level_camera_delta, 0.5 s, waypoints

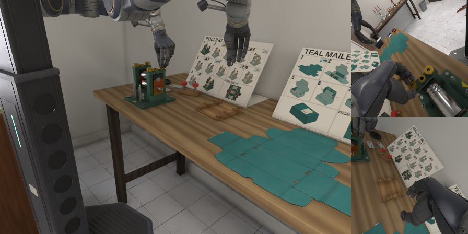R 184 164 832, 0 100 0, 27 0 96, 44, tips 15 17 124, 22 76 126, 4 76 126, -13 76 121, -27 78 109. L -60 233 1094, 0 100 1, -45 0 89, 17, tips 15 -31 124, 24 -64 125, 6 -62 126, -10 -43 57, -22 -41 51. Base. Camera 411, 0 41 91, 100 0 0

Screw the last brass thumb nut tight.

R500501500500500500500t500500500i500501500m500500500l500500500 L500503499499614501484t498494498i500503500m500504499r500501503l500501503 B500500500
